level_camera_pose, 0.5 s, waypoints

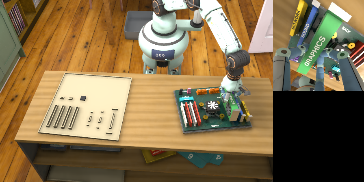R 411 1054 896, 3 100 0, -100 3 -6, 19, tips 0 -33 146, 6 8 141, -4 8 140. Base. Camera 1176, -3 74 67, 100 4 0
R603764474503600500400503494019t500500500i500500500m500500500 B500500500

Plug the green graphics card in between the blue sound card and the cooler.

R603769474503600500400503494028t500553463i485471478m512470480
